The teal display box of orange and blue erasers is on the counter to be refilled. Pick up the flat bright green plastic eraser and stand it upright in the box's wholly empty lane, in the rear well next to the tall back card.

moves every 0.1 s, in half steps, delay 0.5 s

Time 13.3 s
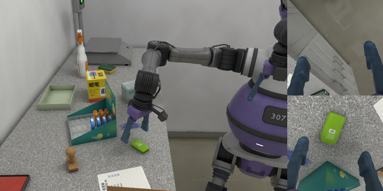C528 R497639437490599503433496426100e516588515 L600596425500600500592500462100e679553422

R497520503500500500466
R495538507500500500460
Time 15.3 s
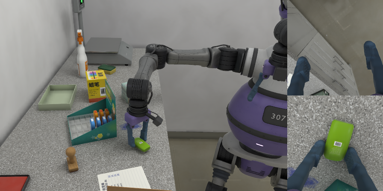C528 R500648440500600500420500440039e515592519 L600596425500600500592500462100e679553422

R500504500500500500500e500496500
R500500500499500502523
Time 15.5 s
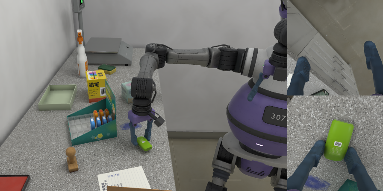C528 R502649442500600500413500451039e514592521 L600596425500600500592500462100e679553422

hold
hold
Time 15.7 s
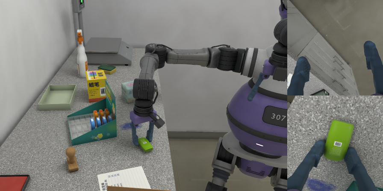C528 R503650442500600500411500455039e514593521 L600596425500600500592500462100e679553422

hold
R500500500
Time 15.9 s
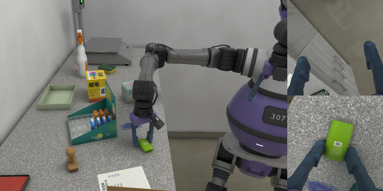C528 R503651442500600500411500455039e514592521 L600596425500600500592500462100e679553422

R501500498492500494500
R501500498482500490500
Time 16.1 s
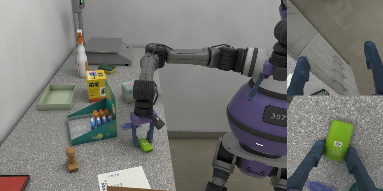C528 R503651442500600500410500455051e514592521 L600596425500600500592500462100e679552422

R501498498473500486500
R502496494464500482500
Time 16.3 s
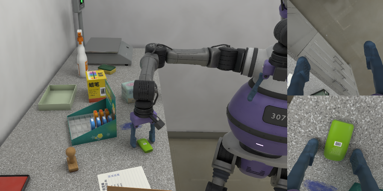C528 R503651442500600500411500455062e514592521 L600596425500600500592500462100e679552422

R502496494464500482500
R502496494466500483500
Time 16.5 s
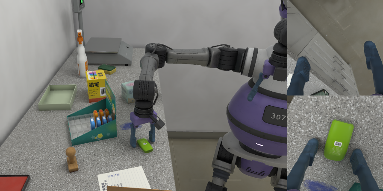C528 R503651442502600497410500455062e514593522 L600596424500600500592500462100e679552422

R502498496473500486500
R501498498481500490500
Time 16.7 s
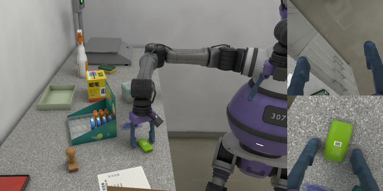C528 R503650441507599487410500455062e514594527 L600596424500600500592500462100e679552422

hold
R500498500
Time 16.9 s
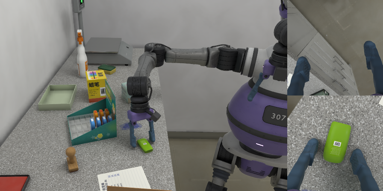C528 R503650441513596474410500455062e514595533 L600596425500600500592500462100e679552422

hold
hold
